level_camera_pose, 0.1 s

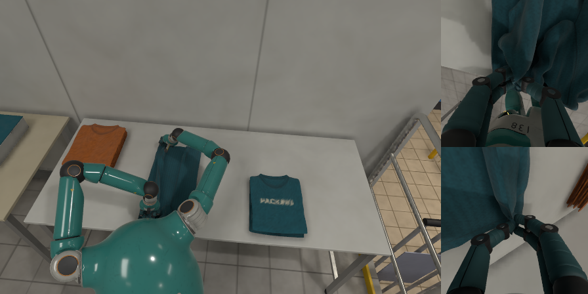R -289 1290 1168, -45 79 42, -85 -52 7, 0, tips 0 -7 147, 12 7 147, -12 5 147. L -296 1260 672, -16 99 2, 99 16 4, 0, tips 0 9 146, 12 -4 147, -12 -4 147. Base. Camera 1332, 3 74 67, 100 -4 0
R428822542455579542415448507000t500500500i500500500m500500500 L426815418484599502599516504000t500500500i500500500m500500500 B500500500

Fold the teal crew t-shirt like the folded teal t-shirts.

R428823542t500519490i500486494m500487494 Lt500470481i500525486m500524486
